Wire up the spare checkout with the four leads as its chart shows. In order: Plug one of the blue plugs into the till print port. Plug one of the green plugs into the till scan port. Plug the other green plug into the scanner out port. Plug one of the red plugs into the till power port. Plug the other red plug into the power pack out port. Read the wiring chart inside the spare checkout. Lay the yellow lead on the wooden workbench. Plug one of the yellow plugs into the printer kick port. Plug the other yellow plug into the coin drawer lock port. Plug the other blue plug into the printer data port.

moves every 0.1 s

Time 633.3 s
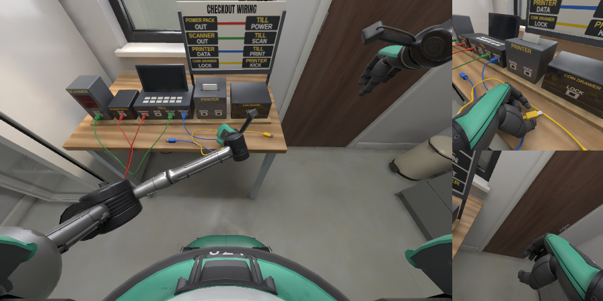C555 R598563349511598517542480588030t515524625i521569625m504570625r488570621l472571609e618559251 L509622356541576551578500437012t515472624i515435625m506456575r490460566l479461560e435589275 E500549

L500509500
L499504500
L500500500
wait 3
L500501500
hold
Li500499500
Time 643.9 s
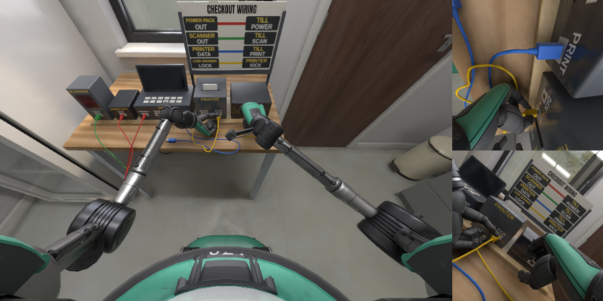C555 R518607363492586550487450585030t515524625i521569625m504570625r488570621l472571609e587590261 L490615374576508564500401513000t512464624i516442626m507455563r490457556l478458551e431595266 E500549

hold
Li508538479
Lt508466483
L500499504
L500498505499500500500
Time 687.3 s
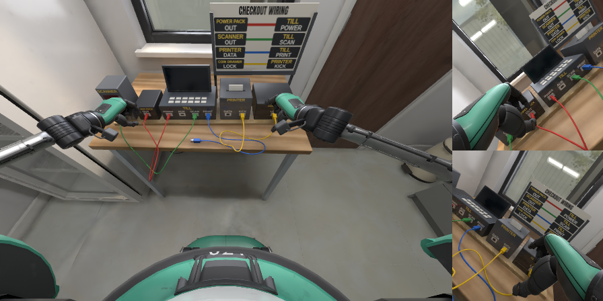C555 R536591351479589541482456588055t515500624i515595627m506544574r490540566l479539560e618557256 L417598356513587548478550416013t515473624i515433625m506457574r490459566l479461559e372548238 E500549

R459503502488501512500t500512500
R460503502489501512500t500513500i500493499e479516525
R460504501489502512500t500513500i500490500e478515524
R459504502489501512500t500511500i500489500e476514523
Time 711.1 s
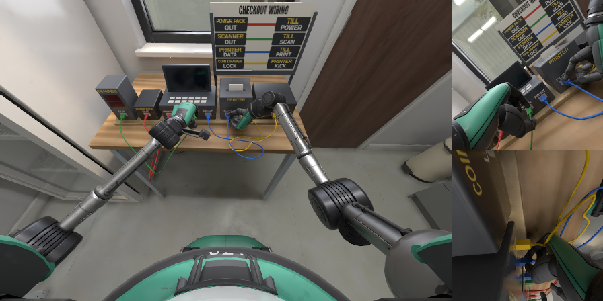C555 R504614377425522562500594466000t508544620i515564627m507545562r490543556l478542551e562589275 L469607363508587550487550414013t515473624i515433625m506457574r490459566l479461559e407591255 E500549

hold
hold
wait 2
R499496503
R499498500
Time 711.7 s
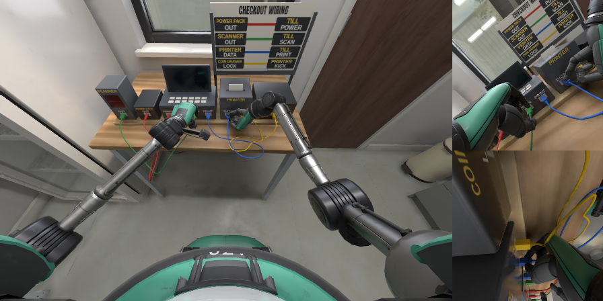C555 R504614376425522562500594467000t509544621i515564627m507545562r490543556l478542551e562589275 L469607363508587550487550414013t515473624i515433625m506457574r490459566l479461559e407591254 E500549

R499500497
R499501495
hold
Rt509528485
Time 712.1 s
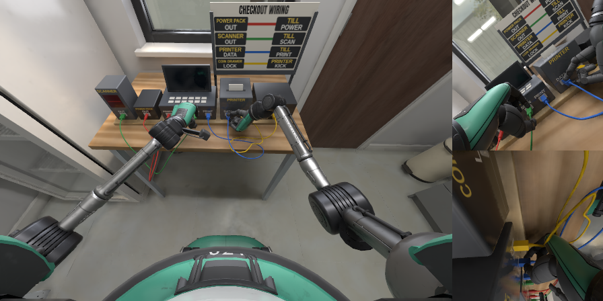C555 R504614375425521563500595468000t510542622i516562627m507545562r490543556l478542551e563590273 L469607362508587549487550414013t515473624i515433625m506457574r490459566l479461559e407591254 E500549

hold
hold
hold
R500499499500500500500
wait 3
Rt505518492i504474490
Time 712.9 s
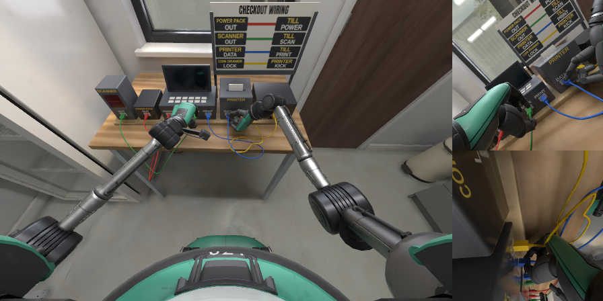C555 R504614375425521563500595468000t509542622i516562627m507545562r490543556l478542551e563590273 L469607362508587549487550414013t515473624i515433625m506457574r490459566l479461559e407591254 E500549

R499499497t501503499i501495499
Rt500499500i500501500
Ri501502500
Rt500499500i500502500
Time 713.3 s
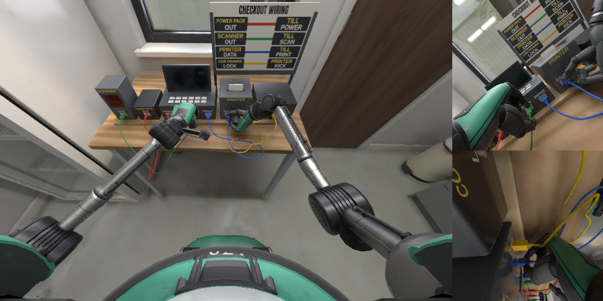C555 R504614375425521563499595468001t509539622i516565627m507545562r490543556l478542551e563591273 L469607362508587549487550414013t515473624i515433625m506457574r490459566l479461559e407591254 E500549

R500500499t500498500i500502500
Rt502491501i499505499m500499503r500499502l500499501
Rt504488501i499505498m500499504r500497504l501497503
Rt504490502i499502499m500499508r500498506l500498505
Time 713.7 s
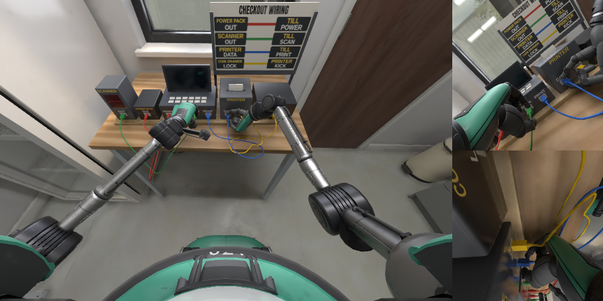C555 R504614375425521563500595468012t512530623i515569626m507544566r490541559l479539553e563591273 L469607362508587549487550414013t515473624i515433625m506457574r490459566l479461559e407591254 E500549

Rt503495501i500500499m500499507r500500504l500499503
R501499499t502498501m500500503r500500503l500500502
R504499496i500499500m499500502r500500502l501500502
R507499492i500499500m499500502r500500502
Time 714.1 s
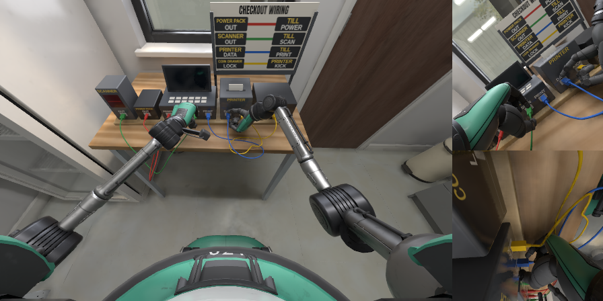C555 R505614374425521563500595468015t515526624i515569626m506543571r490541563l479539557e563591272 L469607362508587549487550414013t515473624i515433625m506457574r490459566l479461559e407591254 E500549

R508500489501500500500r500500502l500500502
R507499486503500500500m500500502r500500502l500500502
R505498481505499500500m500501502
R502496477507499500500r500499501
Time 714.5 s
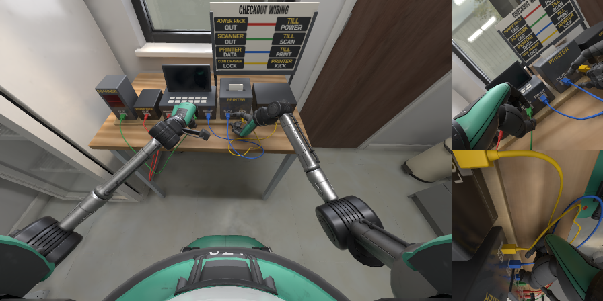C555 R507614367425518563500596472015t515526624i515568625m506543573r490541565l479539559e567594266 L469607362508587549487550414013t515473624i515433625m506457574r490459566l479461559e407591254 E500549

R501493476508500500500l500500501
R500487478506500500500
R500478480503500501500
R500470483
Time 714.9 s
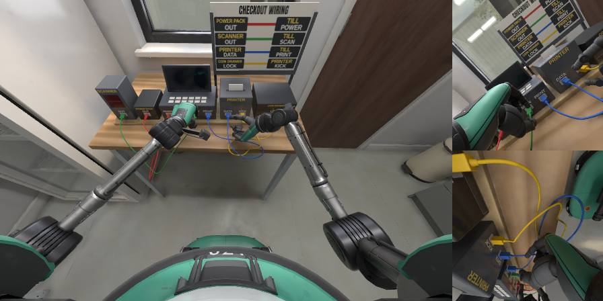C555 R507607359425513565499598479015t515526624i515568625m506544574r490540566l478539560e570598258 L469607362508587549487550414013t515473624i515433625m506457574r490459566l479461559e407591254 E500549

R502465484e501501497
R505464485e496502498
R507465485e495502499
R507471488e493502500
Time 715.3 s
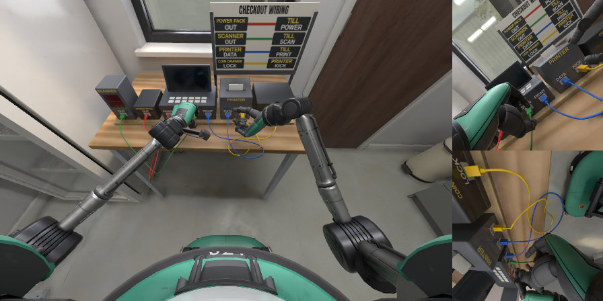C555 R510593353425513565499598479015t515526624i515568625m506544574r490540566l478539560e570598256 L469607362508587549487550414013t515473624i515433625m506457574r490459566l479461559e407591254 E500549

R504483494e495501500
hold
hold
hold
hold
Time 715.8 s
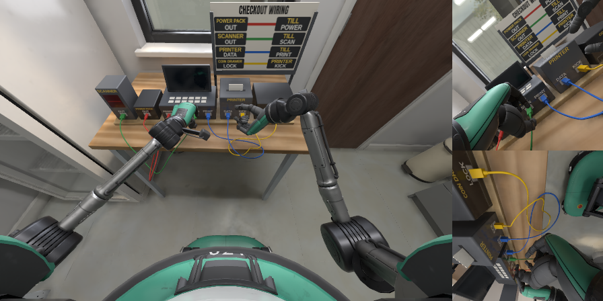C555 R510590352425513565499598479015t515526624i515568625m506544574r490540566l478539560e569599256 L469607362508587549487550414013t515473624i515433625m506457574r490459566l479461559e407591254 E500549

hold
hold
R500499500
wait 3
R504499499504496495500t501495500i500504500 L498496497t500505500i500496500
R509498499507492490500t501489500i500510500 L496493495t500510500i500490500
R513497498509490487500t500485500i500515500 L495491493t500515500i500485500
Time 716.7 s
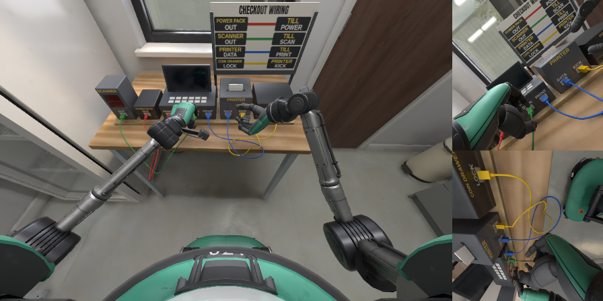C555 R512590352423515561507598484021t515522624i515573625m506544574r490540566l478539560e571598257 L469606361508587550487550414020t515478625i515429625m506457574r490459566l479461559e406590254 E500549

R514497498509490486500t500488500 L496491493t500513500i500487500
R514497498510489485500 L496491494
R514497498510489485500t500497500 L496491494
R514497498510489486500 L495491494
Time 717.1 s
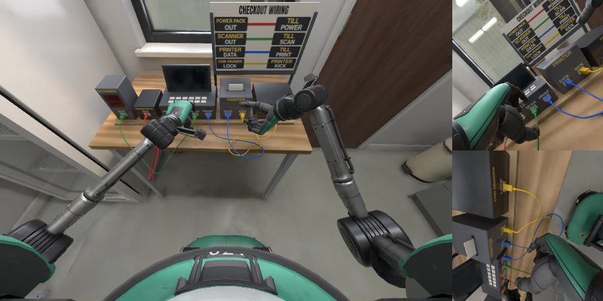C555 R517589351418524552527596499039t515510624i515584625m506544574r490540566l478539560e578595258 L467602359508587550487550414038t515490625i515416625m506457574r490459566l479461559e403589252 E500549

R514498497510489486500 L494490493
R514497497510489486500 L494489493
R514497498510489486500 L495489493
R513496498510489486500 L494490493
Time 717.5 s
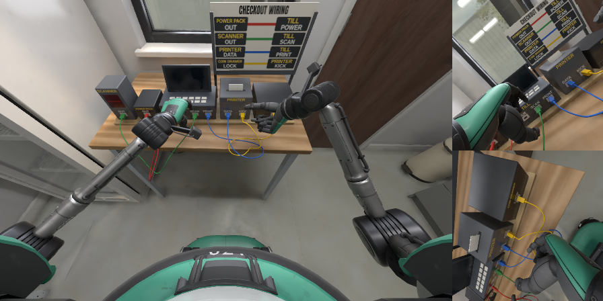C555 R523589349416533543544588518039t515509624i515584625m506544574r490540566l478539560e586592258 L465598356508587550487550414039t515491625i515416625m506457574r490459566l479461559e400587251 E500549

R513497498510489485500 L494490493
R513497497510489485500 L494490493
R513497497509489486500 L494490493
R513497497509489486500 L492492493500501500500
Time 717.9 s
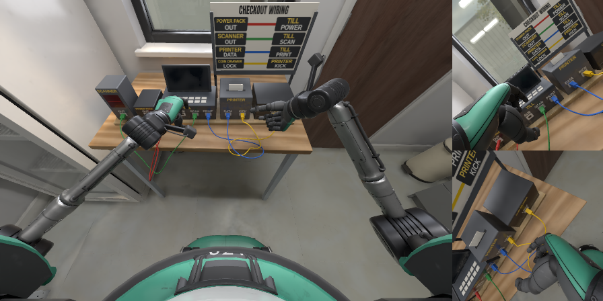C555 R528588348418545535556574536039t515509624i515584625m506544574r490540566l478539560e592588258 L462595354508587550487550414039t515491625i515416625m506457574r490459566l479461559e397585249 E500549

R513497498510489486500 L490493494
R513497497510489486500 L489494494
R513497497510489486500 L489494494500501500500
R513497497510489486500 L489494494
